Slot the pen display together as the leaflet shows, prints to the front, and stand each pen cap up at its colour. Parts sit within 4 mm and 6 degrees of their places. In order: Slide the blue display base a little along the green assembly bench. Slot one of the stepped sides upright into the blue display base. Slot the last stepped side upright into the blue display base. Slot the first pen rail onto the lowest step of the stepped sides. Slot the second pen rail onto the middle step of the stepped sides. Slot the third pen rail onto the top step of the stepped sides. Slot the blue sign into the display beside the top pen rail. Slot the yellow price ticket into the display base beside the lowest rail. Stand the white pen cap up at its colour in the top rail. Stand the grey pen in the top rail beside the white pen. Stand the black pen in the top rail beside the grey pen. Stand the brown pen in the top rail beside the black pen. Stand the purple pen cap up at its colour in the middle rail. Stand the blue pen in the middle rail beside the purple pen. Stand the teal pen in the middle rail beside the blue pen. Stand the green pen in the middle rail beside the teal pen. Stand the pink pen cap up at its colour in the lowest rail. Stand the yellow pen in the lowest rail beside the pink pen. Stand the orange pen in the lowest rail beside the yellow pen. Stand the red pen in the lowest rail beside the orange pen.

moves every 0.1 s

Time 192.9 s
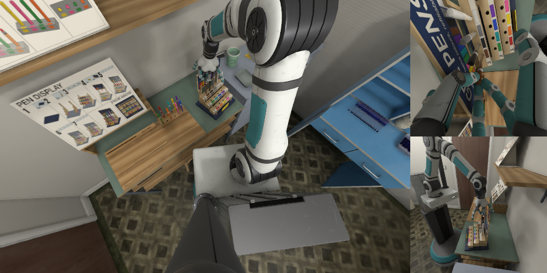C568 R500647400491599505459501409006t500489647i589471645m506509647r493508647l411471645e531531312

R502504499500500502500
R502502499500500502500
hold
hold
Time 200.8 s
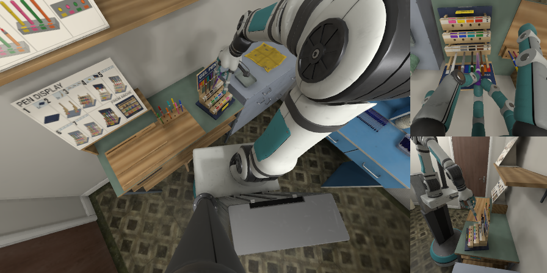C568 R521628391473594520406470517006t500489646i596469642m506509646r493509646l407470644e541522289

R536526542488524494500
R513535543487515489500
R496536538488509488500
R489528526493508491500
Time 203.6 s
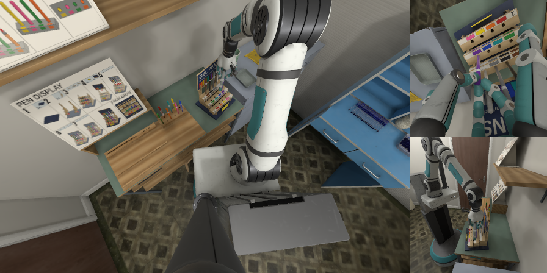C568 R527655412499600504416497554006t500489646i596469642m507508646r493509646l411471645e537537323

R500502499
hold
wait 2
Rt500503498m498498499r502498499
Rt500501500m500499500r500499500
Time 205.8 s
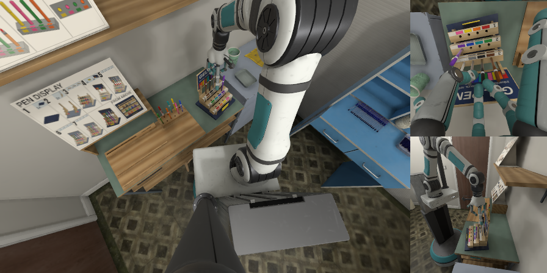C568 R510638400497600505403496522014t500485647i611464631m509512647r491512646l391465633e534530310

R444494458499459502500
R444499458498457502500i502499498
R443506461498457502500
R442515465498459502500
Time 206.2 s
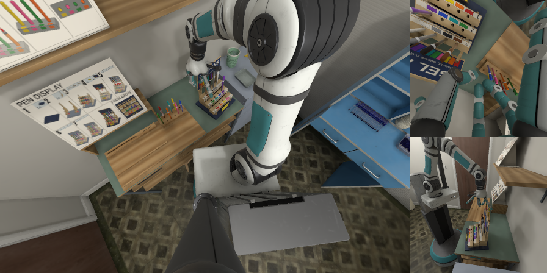C568 R485639382494600500409494459014t500485647i612463630m509512647r491512646l391465633e529527303

R444527473498462502500i501500499
R448538484498467502500
R457544495499477502500
R469544503500488501500
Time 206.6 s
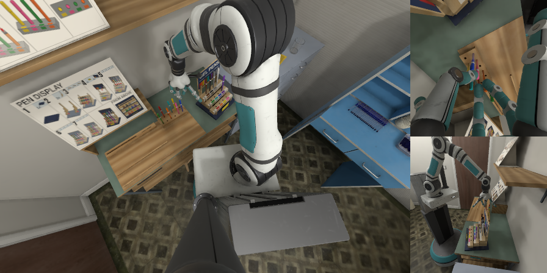C568 R464656377494600495434492426014t500485647i611464631m509512647r491512646l391465633e517533310

R482537506500495501500i502499498
R491526505
R497514503
R500506501i501500499
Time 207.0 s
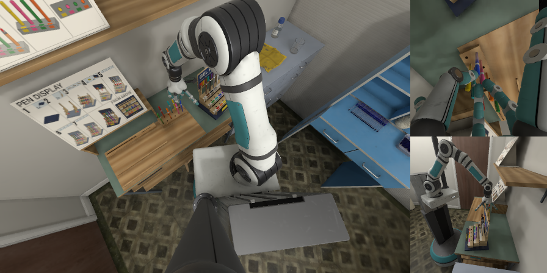C568 R460666378494600494436492424014t500485647i613463629m509512647r491512646l391465633e511540317

hold
hold
hold
R502504499i502499498
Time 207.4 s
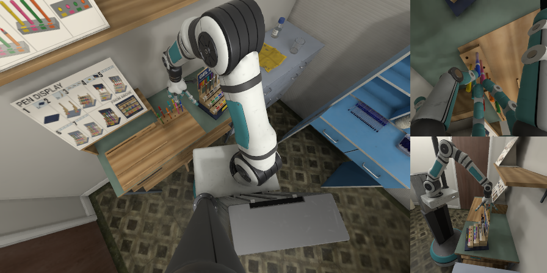C568 R460666379493600495436492424014t500485647i611464631m509512647r491512646l391465633e511540317

R503509499
R502511499
R502509499i501500499
hold
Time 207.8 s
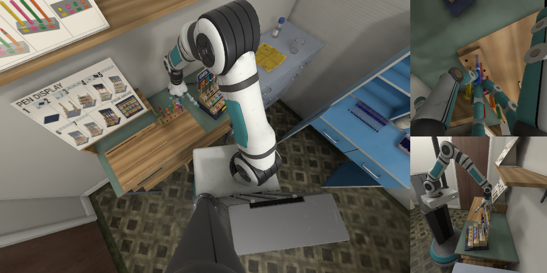C568 R460671379493600494436491424014t500485647i613463629m509512647r491512646l391465633e510541319

hold
R501499499
hold
Rt500502500m499499500r501499500
Rt500506500m497496500r503496500
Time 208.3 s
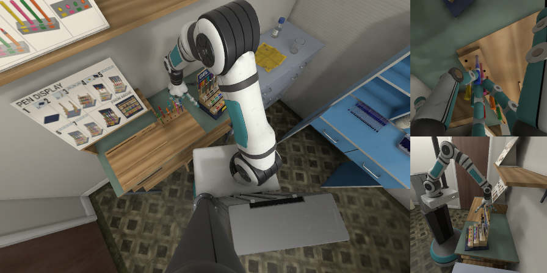C568 R460671379493600494436491424013t500486647i613463629m509512647r492512646l391465633e509542319

hold
Rt500506500m497496500r503496500
Rt500502499m499498499r501499499
Rt500505497i498500501m498496497r503497497l497499497
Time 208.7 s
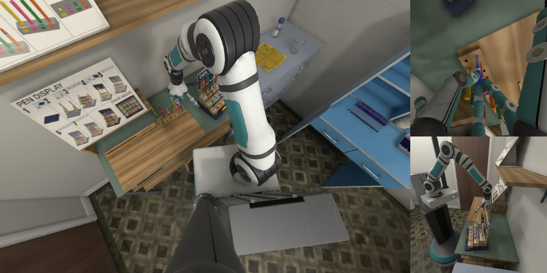C568 R460671379493600494436492424008t500489648i613463629m507510648r493510647l391465633e509542319

Rt500508494i495502505m496494495r504494495l500500499
Ri494502505l503501503
Ri494502505l505501504
Rt500507496i494502505m496495497l505501504
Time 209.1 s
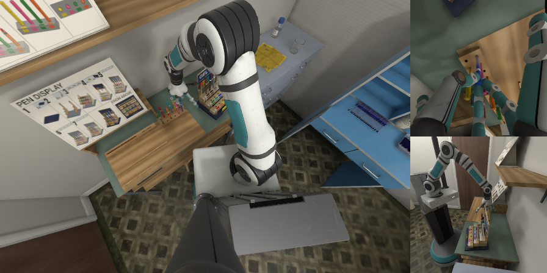C568 R460671379493600494436492424006t500490646i606466635m507509646r493509646l396466637e509542319

Ri494502505r504495497l504501503
R501498499i494502504l504501503
R501497499i494502504
R501492499i494502504l502501501
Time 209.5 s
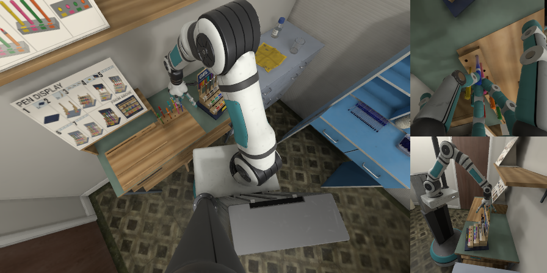C568 R460670379493600494436492424006t500490646i600468640m507509646r493509646l400467640e510541319

R501486499i493502504
R501478499
R502471499l503501502
R508464495i496501502l505502503
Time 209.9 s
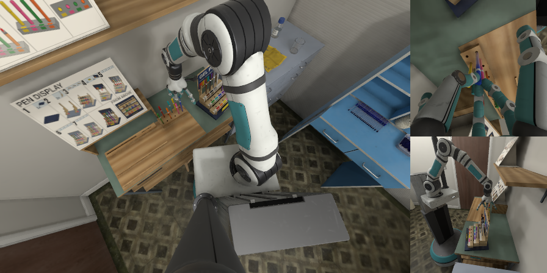C568 R461660378493600495436492424006t500490646i594470643m507509646r493509646l402468641e512538315

R516458492500502500500i496501502
R527453492500509500500
R537451496499518500500
R547456505499528500500i498501501m495495497l502501501
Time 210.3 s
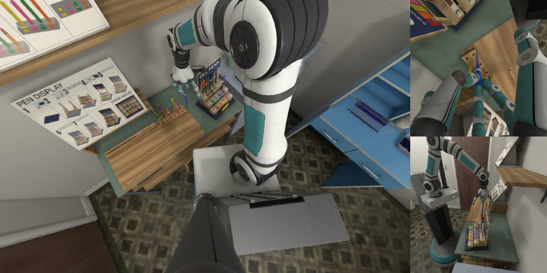C568 R473640377492600496422491438006t500490646i590470645m507509646r493509646l406470643e523529304

R553466515500535500500
R554478524500539499500
R553488529499541499500l502500501
R552496533499541500500
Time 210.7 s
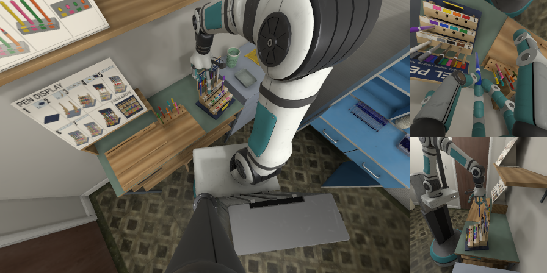C568 R496632388491600500401491492006t500490646i589471645m506510647r493509646l408470644e532526300

R553503534500541500500
R552511534501539499500
R549518532501535499500
R537526525500526499500
